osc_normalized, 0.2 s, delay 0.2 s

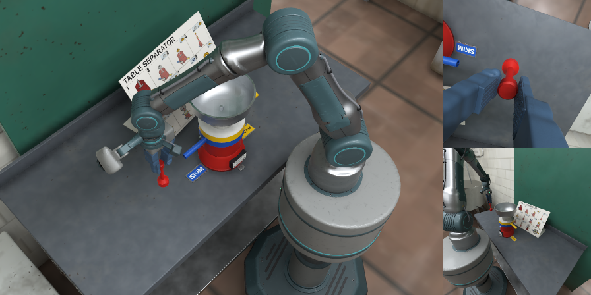R 459 290 283, 1 1 -100, 25 97 1, 22. Base. Camera -68 836 1442, 29 -49 -82, -87 -50 0

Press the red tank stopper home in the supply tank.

[-0.021, -0.189, 0.236, 0.000, 0.000, 0.000, 1.00, 0.000, 0.000, 0.000]
